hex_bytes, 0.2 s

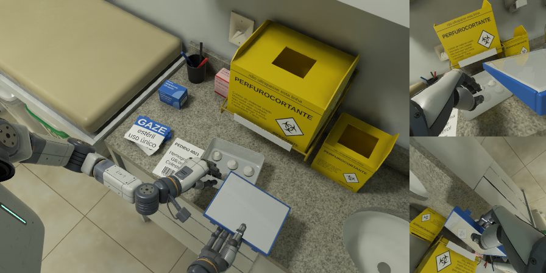R 87 806 251, 55 -1 83, 1 100 1, 3, tips 16 35 124, 20 54 125, 5 52 125, -12 50 121, -28 53 109. L 27 862 416, 56 81 18, -47 49 -73, 0, tips 16 -40 124, 21 -56 125, 5 -51 125, -13 -47 121, -27 -50 109. Camera 926, 0 84 55, 100 0 0

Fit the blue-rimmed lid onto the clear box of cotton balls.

800800800800800800FFF80080080080080080080080080080080080080080080080680B7F9800800800FE97EA80C80B8008008008087F2815800800800800800800
